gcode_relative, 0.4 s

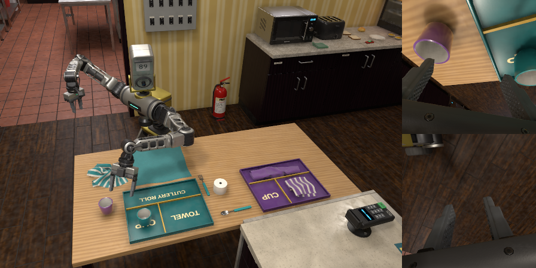R 345 -241 183, 0 0 -100, 99 16 0, 40. L 548 426 120, 45 20 -87, -39 92 0, 92. Base. Camera 1103 1322 1178, -63 -51 -58, -65 76 4

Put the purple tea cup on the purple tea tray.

T2 G91 G1 X19.0 Y-35.1 Z-7.1 A0.4 B-1.2 C-3.4 S92.0
